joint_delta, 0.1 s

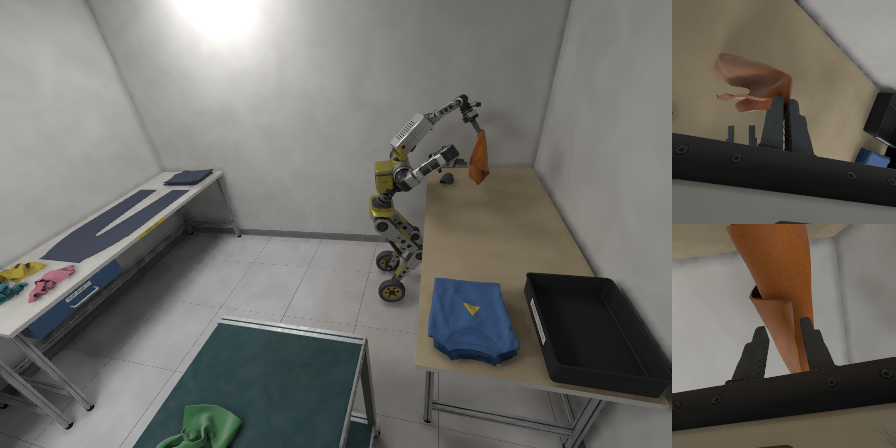R joints 129 16 -110 130 -138 85 118, 451 0 1049, 96 13 -26, -13 99 0, 36. L joints 133 12 -90 53 -66 87 56, 526 20 1243, 46 -35 -82, 3 -91 41, 4. Torso joints 298. Base. Camera -172 -1970 1913, -11 84 -54, 99 5 -13

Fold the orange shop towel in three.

R491500486482484483495500 L500501500503500499503498 B500500500
